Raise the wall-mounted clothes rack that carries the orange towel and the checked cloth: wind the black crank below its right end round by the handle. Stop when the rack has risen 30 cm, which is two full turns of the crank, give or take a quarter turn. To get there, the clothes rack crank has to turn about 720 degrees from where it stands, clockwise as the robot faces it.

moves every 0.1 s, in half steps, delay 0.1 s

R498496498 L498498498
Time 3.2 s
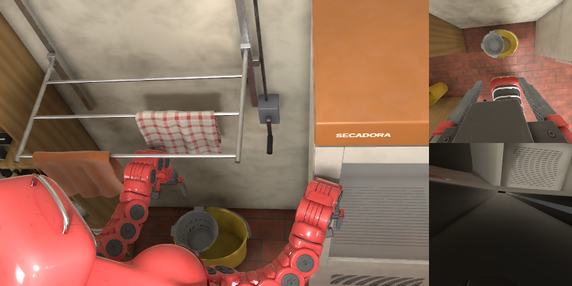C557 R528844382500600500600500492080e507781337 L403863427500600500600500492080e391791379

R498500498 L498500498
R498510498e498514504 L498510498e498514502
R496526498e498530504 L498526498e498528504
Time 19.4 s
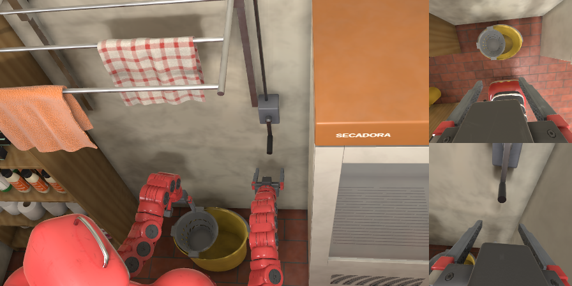C557 R489878453509550586600498491079e482846344 L403900427500600500600500492080e391828379

R498498496
hold
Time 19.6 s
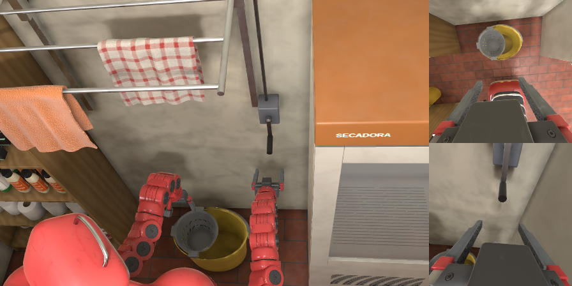C557 R489878452508550586600499491079e483847343 L403900427500600500600500492080e391828379

hold
hold
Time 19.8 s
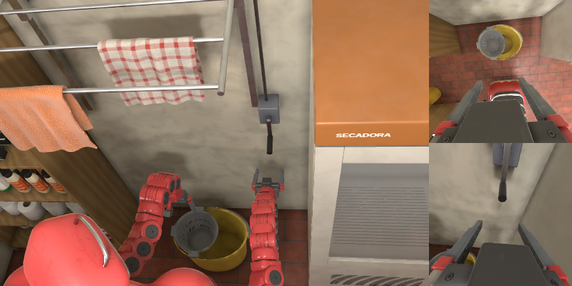C557 R489878452508550586600499491079e483847343 L403900427500600500600500492080e391828379

hold
hold
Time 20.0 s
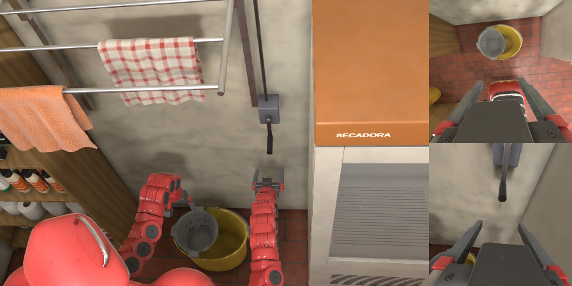C557 R489878452508550586600499491079e483847343 L403900427500600500600500492080e391828379

hold
hold
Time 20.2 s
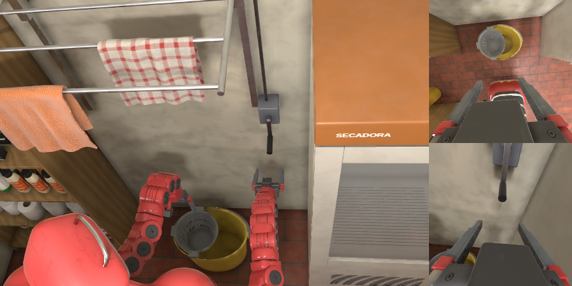C557 R489878452508550586600499491079e483847343 L403900427500600500600500492080e391828379

hold
hold
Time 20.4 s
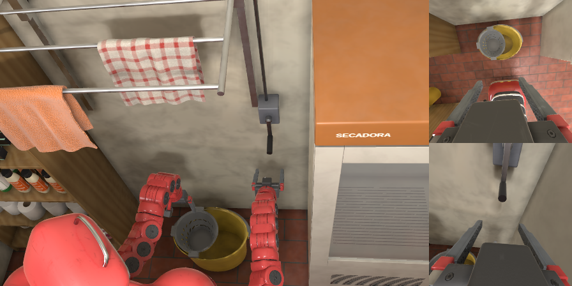C557 R489878452508550586600499491079e483847343 L403900427500600500600500492080e391828379

done
